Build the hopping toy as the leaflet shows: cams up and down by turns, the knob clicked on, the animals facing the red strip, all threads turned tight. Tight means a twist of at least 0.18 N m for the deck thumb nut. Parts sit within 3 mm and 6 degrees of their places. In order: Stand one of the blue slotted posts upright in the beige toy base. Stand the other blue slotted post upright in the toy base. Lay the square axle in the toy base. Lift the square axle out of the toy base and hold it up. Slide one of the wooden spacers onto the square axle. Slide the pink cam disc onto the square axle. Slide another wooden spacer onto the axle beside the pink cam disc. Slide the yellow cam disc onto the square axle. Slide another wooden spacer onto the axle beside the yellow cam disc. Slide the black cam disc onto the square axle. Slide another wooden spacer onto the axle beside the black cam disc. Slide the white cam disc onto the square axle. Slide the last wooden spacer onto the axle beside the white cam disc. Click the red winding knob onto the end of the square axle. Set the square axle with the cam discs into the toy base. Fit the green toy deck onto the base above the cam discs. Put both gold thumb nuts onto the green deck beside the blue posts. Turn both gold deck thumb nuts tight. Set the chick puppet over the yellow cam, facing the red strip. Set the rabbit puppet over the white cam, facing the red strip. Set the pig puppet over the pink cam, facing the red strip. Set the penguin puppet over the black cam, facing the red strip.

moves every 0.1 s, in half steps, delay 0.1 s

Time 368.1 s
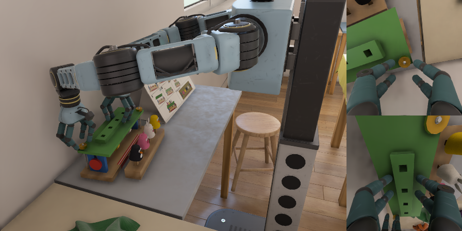C528 R443626486494597477596500472047t519468631i519531631m481531631r481468631e512558537 L417626446500600500444500417036t519526631i519474631m481474631r481526631e469549394

L502504501
hold
Ri500501500
hold
hold
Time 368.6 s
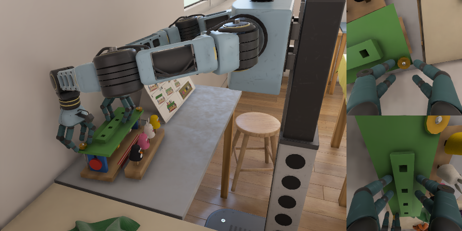C528 R443626486494597477596499472046t519468630i519531631m481531631r481468631e512558537 L417627446500600500444500417035t519526631i519474631m481474631r481526631e469550394

Rt499500501 L502500500500484500500
L501500498500470500500
L501500496500458500500
L500500494500458500500
